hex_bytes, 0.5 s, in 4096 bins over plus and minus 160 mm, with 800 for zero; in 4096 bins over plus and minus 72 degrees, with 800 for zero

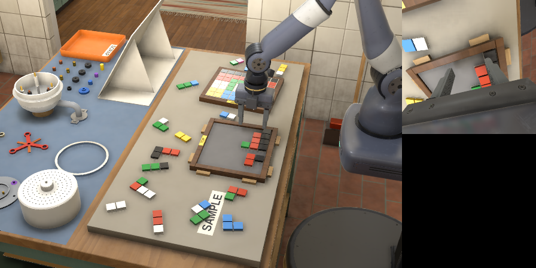R 161 962 1325, 0 100 -1, 96 0 -30, 63. Base. Camera 1035, 0 61 80, 100 0 0

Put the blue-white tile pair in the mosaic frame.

AC13F28527FF8038E26CB800800800
